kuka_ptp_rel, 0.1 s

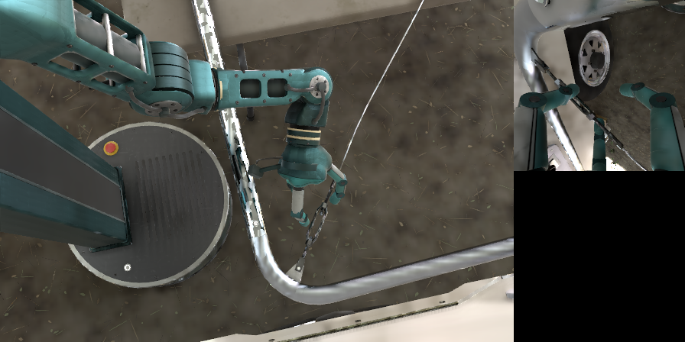R joints 1 17 54 -63 -97 -42, 433 -182 750, 10 -54 -84, 56 73 -40, 71, tips 0 -44 152, 38 22 153, -38 22 153. Torso joints 716. Camera 293 -299 1618, 5 23 -97, 98 -21 0

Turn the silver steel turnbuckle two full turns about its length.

PTP_REL {A1 0.10, A2 -1.26, A3 1.18, A4 -0.83, A5 2.28, A6 -0.86}
GRIP(71.8)
